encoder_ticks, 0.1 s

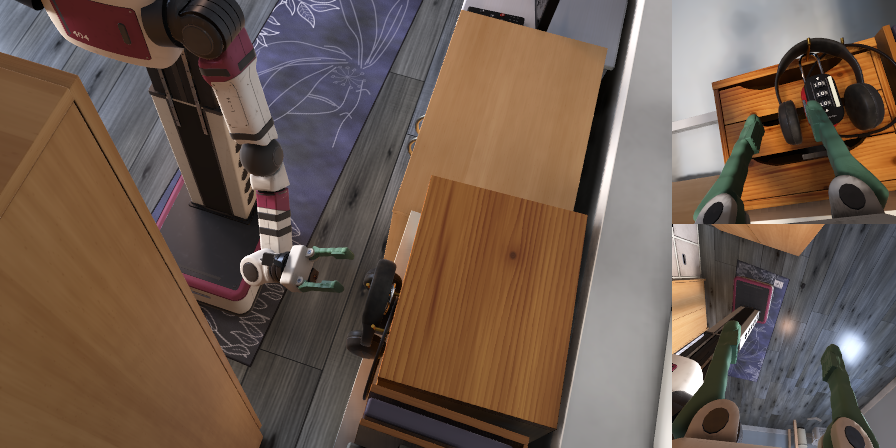R joints 13 134 119 -45 82 -155, 270 -287 432, 0 0 -100, 0 -100 0, 100. L joints 11 22 31 -98 -99 -43, 328 544 167, -3 83 56, 100 3 0, 54. Torso joints 931. Camera 791 679 1374, -41 -13 -90, -32 95 1
2196,3568,3404,1534,2979,281,100,2173,2298,2401,938,918,1557,54,931

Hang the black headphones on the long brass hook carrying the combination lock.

2196,3570,3405,1535,2977,280,100,2158,2269,2448,913,896,1520,54,932
